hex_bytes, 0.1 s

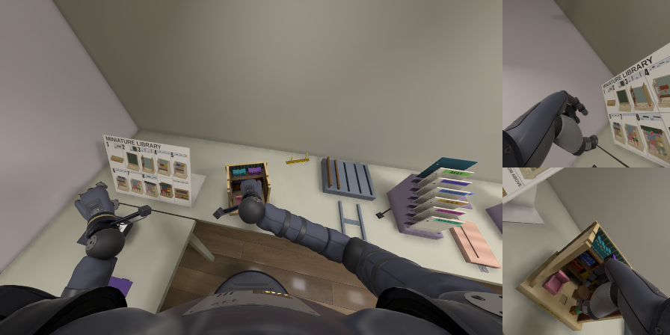R -3 609 326, 15 97 19, -18 -16 97, 14, tips 14 26 124, 15 65 125, 6 44 67, -10 41 59, -21 41 53. L -477 502 276, -45 71 54, 45 71 -55, 28, tips 14 -18 124, 15 -76 126, 6 -44 74, -10 -40 66, -21 -39 60. Base. Head 0 52. Camera 722, 0 79 61, 100 0 0

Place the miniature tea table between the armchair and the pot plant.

80B7F2830800800800FFF800800800800800800800800800800800800800800800800800800800800800B71800800800800800800800800800800800800800800800800800800800800
